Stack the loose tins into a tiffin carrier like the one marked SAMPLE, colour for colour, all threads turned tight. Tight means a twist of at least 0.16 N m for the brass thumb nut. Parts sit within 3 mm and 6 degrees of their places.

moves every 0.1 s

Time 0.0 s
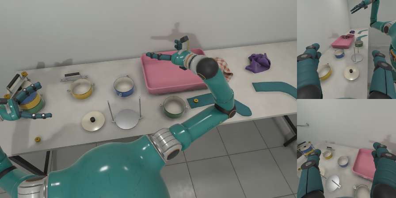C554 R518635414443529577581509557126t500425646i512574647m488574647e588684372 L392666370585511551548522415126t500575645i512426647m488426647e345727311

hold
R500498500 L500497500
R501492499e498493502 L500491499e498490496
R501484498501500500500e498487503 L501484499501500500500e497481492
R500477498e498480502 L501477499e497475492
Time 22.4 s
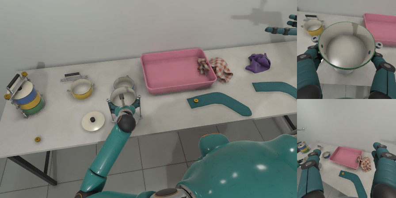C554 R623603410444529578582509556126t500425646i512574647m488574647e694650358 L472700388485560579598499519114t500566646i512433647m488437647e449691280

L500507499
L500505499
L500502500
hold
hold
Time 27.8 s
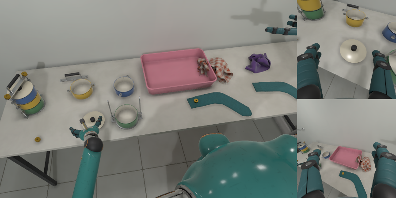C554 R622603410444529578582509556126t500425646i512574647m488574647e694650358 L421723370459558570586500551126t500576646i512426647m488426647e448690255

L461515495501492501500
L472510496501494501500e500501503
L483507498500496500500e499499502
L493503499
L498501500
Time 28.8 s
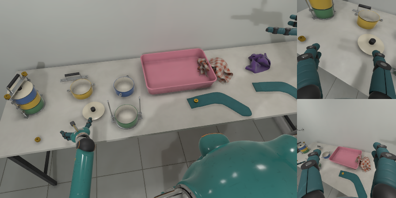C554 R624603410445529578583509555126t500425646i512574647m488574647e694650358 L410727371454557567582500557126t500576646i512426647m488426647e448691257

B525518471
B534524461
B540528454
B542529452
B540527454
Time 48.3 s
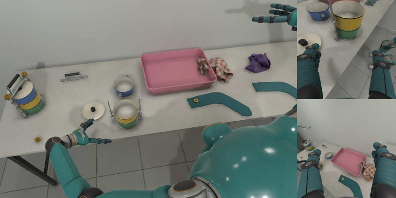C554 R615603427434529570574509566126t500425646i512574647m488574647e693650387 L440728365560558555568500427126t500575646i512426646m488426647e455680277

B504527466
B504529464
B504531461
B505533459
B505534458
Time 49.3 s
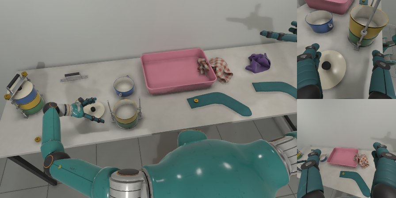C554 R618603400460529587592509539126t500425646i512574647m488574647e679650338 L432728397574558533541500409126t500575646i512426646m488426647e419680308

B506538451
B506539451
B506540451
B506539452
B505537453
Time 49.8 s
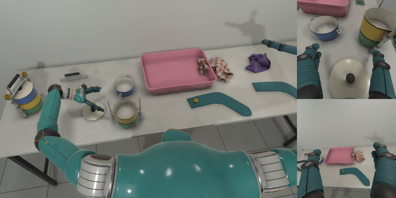C554 R616603386475529592597509523126t500425646i512574647m488574647e665650313 L433728414579558520525500403126t500575646i512426646m488426647e404680331

B505537454
B505536456
B505535457
B505533458
B505532460
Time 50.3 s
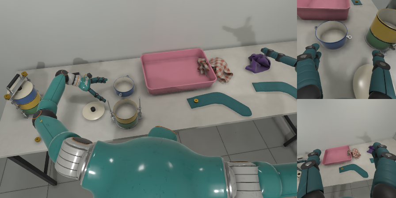C554 R611603371493529595599509505126t500425646i512574647m488574647e648650292 L436728433581558506507499400126t500575646i512426646m488426647e394680354

B504530463
B504528466
B504526468
B503523471
B503521473
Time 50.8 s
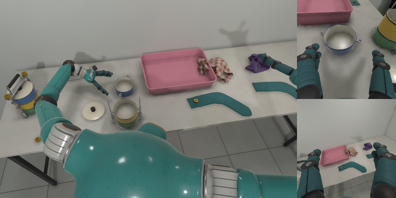C554 R607603363503529596599509494126t500425646i512574647m488574647e632650278 L440728444581558496496499400126t500575646i512426646m488426647e389680373

B502518477
B502516480
B501513484
B501511487
B501508491
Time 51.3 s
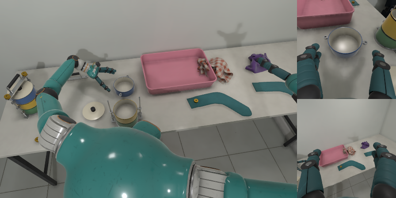C554 R604603358511529595599509486126t500425646i512574647m488574647e623650271 L444728451581558490488500401126t500575646i512426646m488426647e387680383

B501505494
hold
hold
hold
hold
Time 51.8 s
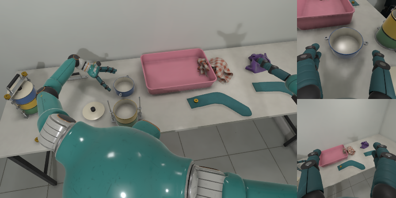C554 R604603357511529595599509485126t500425646i512574647m488574647e622650270 L444728451581558490488500401126t500575646i512426646m488426647e387680385

hold
hold
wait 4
L504503500
L508508500500501500500
L514515500500502500500
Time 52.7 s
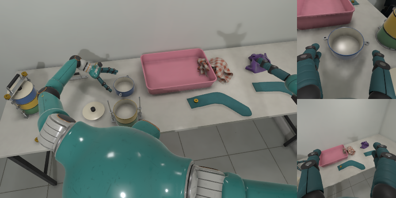C554 R604603357511529595599509485126t500425646i512574647m488574647e622650270 L446729451581558489487500401126t500575646i512426646m488426647e388681386

L518519500500502500500
L518519499501502500500
L516517499
L513514499
L510512499
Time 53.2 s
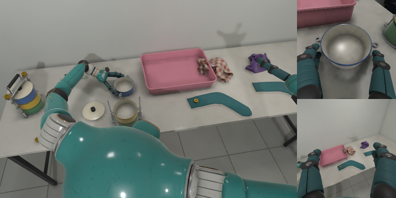C554 R604603357511529595599509485126t500425646i512574647m488574647e622650270 L455739450580558487484500401126t500575646i512426646m488426647e395685387

L507508499
L504504500
hold
hold
L500500500t500495499i500505500m500504499
Li500506500m500505499
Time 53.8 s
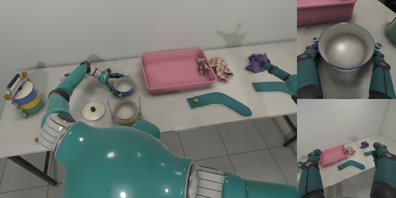C554 R604603357511529595599509485126t500425646i512574647m488574647e622650270 L457741450580558487484500401126t500574646i512427646m488428647e397686387

Lt500496499i500506500
Lt500496500i500505500m500504500
Lt500496500i500500501m500505500
Li500499500m500505500
Lt500502500m500505500
Lt500497502i500504501m500503501
Lt500486503i500511502m500509502
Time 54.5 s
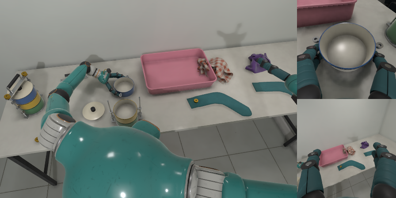C554 R604603357511529595599509485126t500425646i512574647m488574647e622650270 L457741450580558487484500401118t500569645i512432647m488436646e397686387

Lt500476504i500518504m500516503
L501501500t500475503i500519504m500519503
Lt500475502i500520503m500520502
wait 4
L500498500
L500495500
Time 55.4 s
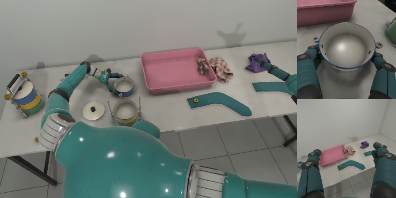C554 R604603357511529595599509485126t500425646i512574647m488574647e622650270 L457741450580558487484500401113t500566646i512434647m488438647e397686387

L500487500
L500478500
L499469499
L500463499
L500461499
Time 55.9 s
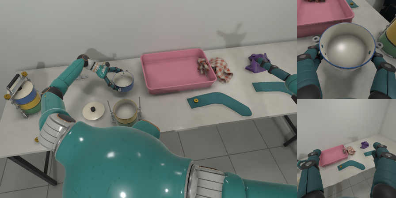C554 R604603357511529595599509486126t500425646i512574647m488574647e622650270 L457726450580558488485500401113t500566646i512434647m488438647e391682387

L500464499e489483502
L500474499e492487502
L500483500e496492502
L500494500
L500496501500501499500
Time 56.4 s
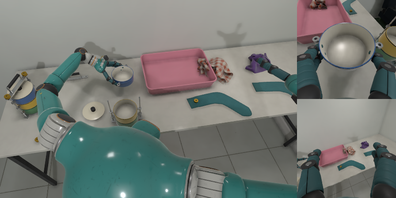C554 R604603357511529595599509485126t500425646i512574647m488574647e622650270 L457716450580558487484500401113t500566646i512434647m488438647e387676387

hold
L500500500
hold
B499498505
B497494513
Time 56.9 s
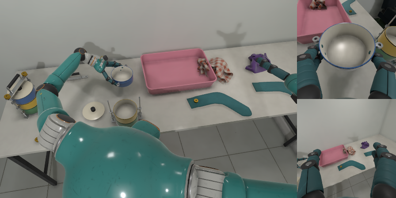C554 R604603358510529595599509487126t500425646i512574647m488574647e622650271 L455716450581558487485500401113t500566646i512434647m488438647e387676387

B496490523
B494486533
B493482542
B491478549
B490475556
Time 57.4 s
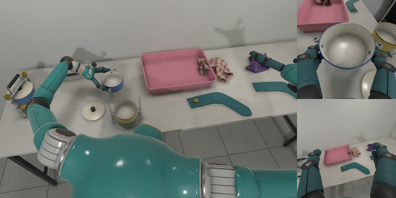C554 R601603369496529596600509501126t500425646i512574647m488574647e631650284 L441716437582558500500500400113t500566646i512434647m488438647e383676367

B489472563
B489470569
B488468573
B488466576
B487465578
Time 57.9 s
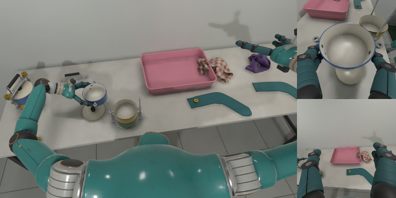C554 R593603387471529591596509528126t500425646i512574647m488574647e645650312 L420716410579558522527500404113t500566646i512434647m488438647e383676328

B487465581
B487465581
B487465579
B488466576
B488468572
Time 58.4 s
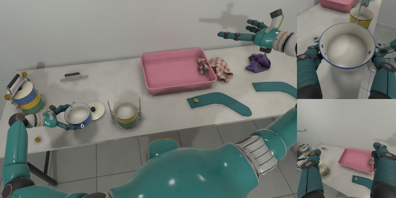C554 R580603402447529580584509553126t500425646i512574647m488574647e650650348 L407716377570558542552500414113t500566646i512434647m488438647e396676284

B489470569
B490473563
B490476556
B491479548
B493482541
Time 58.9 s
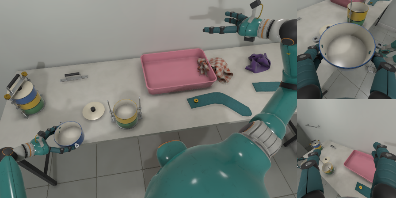C554 R565603413429529564569509572126t500425646i512574647m488574647e646650375 L403716346557558558571500430113t500566646i512434647m488438647e413676255

B495486532
B496490523
B497495514
hold
hold
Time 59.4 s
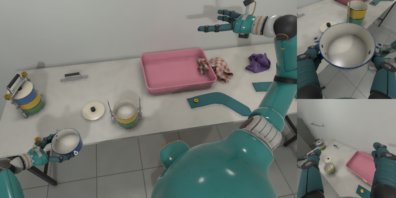C554 R560603414425529560564509576126t500425646i512574647m488574647e643650384 L404716339554558561575500434113t500566646i512434647m488438647e421676246

hold
hold
hold
hold
hold
hold
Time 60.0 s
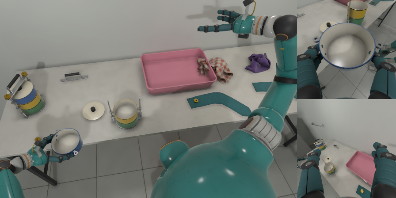C554 R560603415425529560564509576126t500425646i512574647m488574647e643650384 L403716339554558561575500434113t500566646i512434647m488438647e420676247

hold
L505498502500498500500
L513496504500495500500
L524494507500491500500
L534492510500488500500
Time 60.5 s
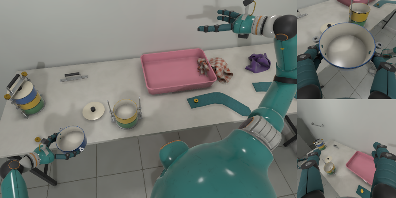C554 R560603415425529560564509576126t500425646i512574647m488574647e643650384 L411714341547559566581500442113t500566646i512434647m488438647e421677241

L542489513500486499500
L546488515501484499500
L547488515501484499500
L546488514501485499500
L544488514501486499500
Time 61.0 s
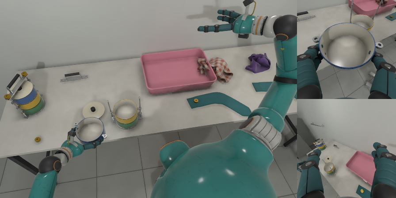C554 R560603415425529560564509576126t500425646i512574647m488574647e643650384 L435708349525559577595501468113t500567646i512434647m488438647e421673230

L542489513500487499500
L543490513500486499500
L545490515500484499500
L544488516501483499500
L544487517501483499500
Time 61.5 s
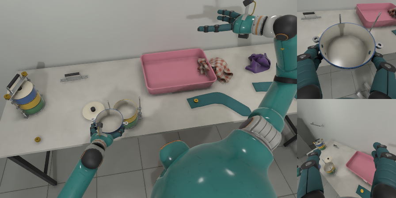C554 R560603415425529560564509576126t500425646i512574647m488574647e643650384 L458703357503558581600500496113t500567646i512434647m488438647e425685242

L543488516501484499500
L541488515501485500500
L532491512500488500500
L521495508500492500500e516507535
L511498503500496500500
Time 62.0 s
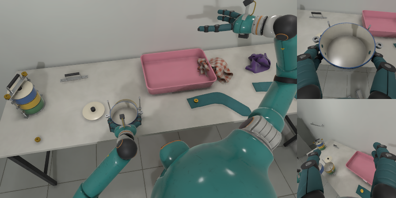C554 R560603415425529560564509576126t500425646i512574647m488574647e643650384 L475698364485558580598500518113t500567646i512434647m488438647e437698269

L504499501500498500500
hold
hold
hold
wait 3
L499500506
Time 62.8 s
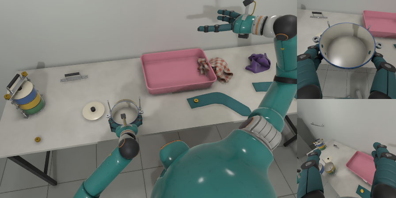C554 R560603415425529560564509576126t500425646i512574647m488574647e643650384 L476698364484558580598500519113t500567646i512434647m488438647e438699271

L498500513
L496500524500500501500
L495501533
L495501536501500501500m500518502e504492521
L495500533e503492519
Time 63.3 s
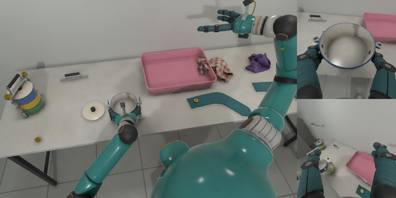C554 R560603415425529560564509576126t500425646i512574647m488574647e643650384 L474698378483558580598501519113t500567646i512434647m488438647e440696279

L496499527e504494516
L497500520e504496513
L498499514e502497508
L499500508
L500501503
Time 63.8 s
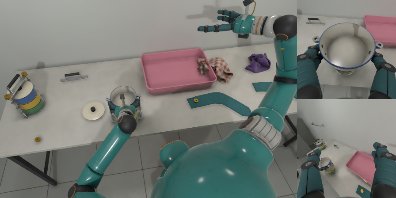C554 R560603415425529560564509576126t500425646i512574647m488574647e643650384 L472699388483557580598501519113t500567646i512434647m488438647e442694286

L500504500
L500507499
L500509500
L500507500
L500504500
